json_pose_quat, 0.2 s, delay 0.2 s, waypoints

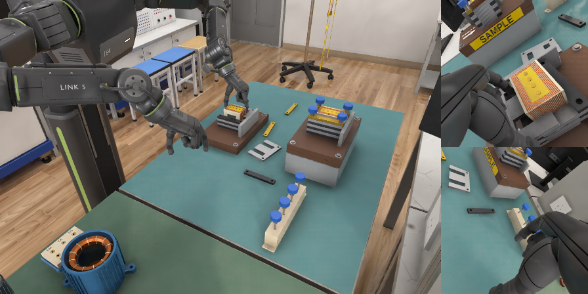R 454 -290 182, 0 0 -100, 93 37 0, 47, tips 12 -1 104, 13 79 105, 5 36 62, -9 33 56, -18 33 49. L 467 118 78, -4 -17 -98, -97 26 0, 47, tips 13 1 104, 13 -80 105, 5 -37 62, -9 -34 54, -18 -33 49. Base. Camera 708 -842 617, -25 77 -58, 96 28 -3
{"right": {"position": [0.454, -0.290, 0.182], "rotation": [0.001, -0.559, -0.829, 0.000], "gripper": 0.047, "thumb": [0.012, -0.001, 0.104], "index": [0.013, 0.079, 0.105], "middle": [0.005, 0.036, 0.062], "ring": [-0.009, 0.033, 0.056], "little": [-0.018, 0.033, 0.049]}, "left": {"position": [0.467, 0.118, 0.078], "rotation": [0.070, 0.606, -0.790, 0.055], "gripper": 0.047, "thumb": [0.013, 0.001, 0.104], "index": [0.013, -0.080, 0.105], "middle": [0.005, -0.037, 0.062], "ring": [-0.009, -0.034, 0.054], "little": [-0.018, -0.033, 0.049]}, "base": [0.000, 0.000, 0.000]}

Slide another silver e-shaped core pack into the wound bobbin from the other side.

{"right": {"position": [0.454, -0.291, 0.182], "rotation": [0.001, -0.562, -0.827, 0.001], "index": [0.012, 0.080, 0.105], "middle": [0.005, 0.036, 0.063]}, "left": {"position": [0.482, 0.145, 0.089], "thumb": [0.013, 0.002, 0.104]}}
